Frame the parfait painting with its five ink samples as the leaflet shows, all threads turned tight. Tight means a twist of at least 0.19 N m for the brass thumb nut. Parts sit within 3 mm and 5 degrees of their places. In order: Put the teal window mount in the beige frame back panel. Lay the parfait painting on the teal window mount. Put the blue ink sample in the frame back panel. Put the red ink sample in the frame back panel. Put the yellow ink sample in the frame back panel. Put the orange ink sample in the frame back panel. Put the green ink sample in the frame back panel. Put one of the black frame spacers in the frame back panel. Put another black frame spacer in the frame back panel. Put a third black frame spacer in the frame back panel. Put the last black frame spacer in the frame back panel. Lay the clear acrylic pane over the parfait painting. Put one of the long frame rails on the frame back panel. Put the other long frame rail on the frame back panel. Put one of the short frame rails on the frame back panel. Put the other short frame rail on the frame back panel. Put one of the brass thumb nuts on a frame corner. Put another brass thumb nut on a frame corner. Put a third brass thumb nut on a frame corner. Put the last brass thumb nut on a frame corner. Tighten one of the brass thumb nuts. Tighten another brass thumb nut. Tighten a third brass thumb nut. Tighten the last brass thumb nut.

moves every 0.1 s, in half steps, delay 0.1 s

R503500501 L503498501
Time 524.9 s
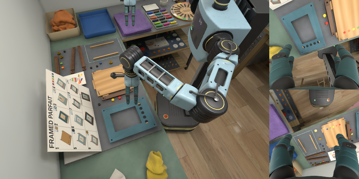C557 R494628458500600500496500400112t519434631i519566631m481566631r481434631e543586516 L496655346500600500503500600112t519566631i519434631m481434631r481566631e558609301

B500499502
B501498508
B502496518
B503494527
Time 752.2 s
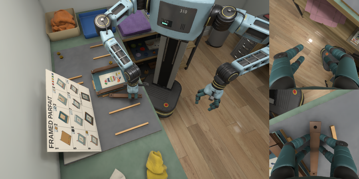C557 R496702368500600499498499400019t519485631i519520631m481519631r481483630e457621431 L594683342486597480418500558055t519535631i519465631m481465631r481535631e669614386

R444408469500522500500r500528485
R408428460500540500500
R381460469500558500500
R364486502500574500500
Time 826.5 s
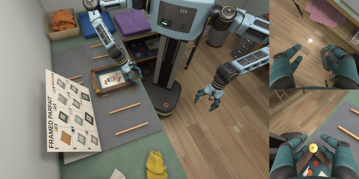C557 R503694392557575466449500414033t518475631i519525631m481525631r481475631e439618471 L594683342486597480418500558085t519552633i519450633m481451633r481550633e669614386

Lm500483498
Li500491498r500508498
Lt500502499
hold
Rt500499500i500501500m500501500r500499500
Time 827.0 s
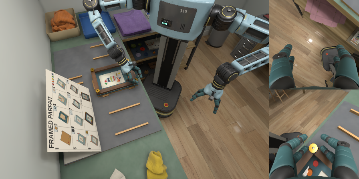C557 R503694392557575466449500414033t518475631i519525631m481525631r481475631e439618471 L594683342486597480418500558112t519566631i519434631m481434631r481566631e669614386

Rt500490502i500509502m500509502r500491502
Rt500476503i500524503m500524503r500476503
Rt500466501i500532501m500534501r500466501
Rt500468498i500534498m500532499r500468499
Rm500523497r500477497
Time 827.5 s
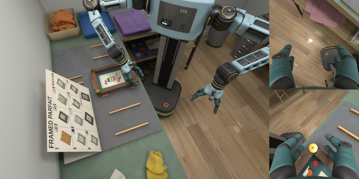C557 R503694392557575466449500414072t518454634i519543634m481543634r481457634e439618471 L594683342486597480418500558112t519566631i519434631m481434631r481566631e669614386

hold
hold
hold
R501476502t500509500i500491500m500491500r500509500
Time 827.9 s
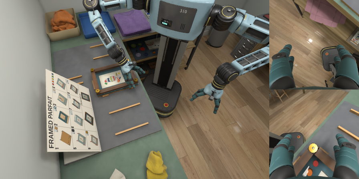C557 R503694392557575466449500414112t518434631i519565631m481565632r481435632e439618471 L594683342486597480418500558112t519566631i519434631m481434631r481566631e669614386

R501456502501498502500t500512500i500488500m500489500r500512500
R500456506503486507500m500490499
R505474513507470517500t500510499i500490499m500491499r500509499
R508490518512448528500t500510499i500490499m500490499r500510499
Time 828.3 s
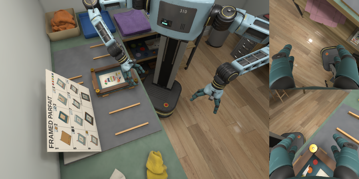C557 R503688393557576469452499412092t518446632i519555632m481555632r481445632e439615471 L594683342486597480418500558112t519566631i519434631m481434631r481566631e669614386

R511494521514432538500t500511496i500489497m500489498r500510498e510474420
R512494523512420545500t500512488i500488490m500488492r500511492e516466409
R514494524507416549500t500517482i500485485m500486486r500514486
R516492522499416550500t500514485i500485484m500484483r500516483
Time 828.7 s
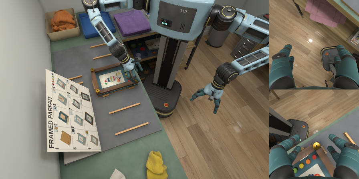C557 R504687396546589494490499401064t518461624i519541627m481542628r481457628e441610458 L594683342486597480418500558112t519566631i519434631m481434631r481566631e669615386

R517492521495420550500t500504496i500492493m500491492r500510492
R516494517493434540500t500503500i500493497m500492497r500507497
R512494512493450531500t500502498i500497496m500497496r500503496
R506496508496472517500t500505497i500494498m500495498r500505498
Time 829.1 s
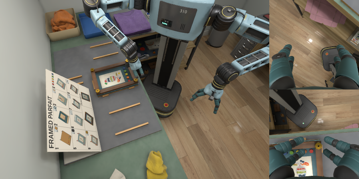C557 R506686400520598506534499406043t519470616i519529616m481530617r481470617e445606447 L594683342486597480418500558112t519566631i519434631m481434631r481566631e669614386

R502498506497486508500t500509495i500487494m500487494r500513494
Rt500500499i500500498m500500497r500500497
Rt500502499i500496497m500496497r500504497
Rt500499498i500503497m500502497r500498497
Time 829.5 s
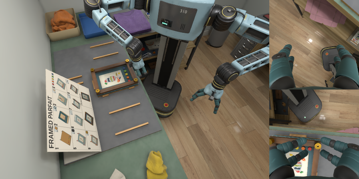C557 R507686400514599506543500410030t519476611i519522612m481523612r481477612e446605445 L594683342486597480418500558112t519566631i519434631m481434631r481566631e669614386

Rt500497500i500504500m500504500r500496500
Ri500505501
hold
hold
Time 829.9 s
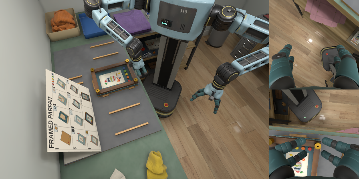C557 R507686400514599506543500410036t519474611i519525611m481526611r481474611e446605445 L594683342486597480418500558112t519566631i519434631m481434631r481566631e669614386

hold
hold
B500500497
B502502490
B504504478
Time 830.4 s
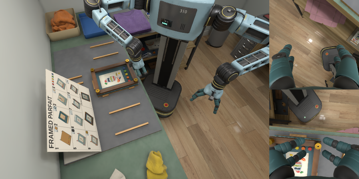C557 R506686401514599506542500409038t519473612i519527612m481527612r481473612e446605446 L593683341486597480419500559112t519566631i519434631m481434631r481566631e669614384

R498500501 B506506465
B507507454
B509508444
B511510436
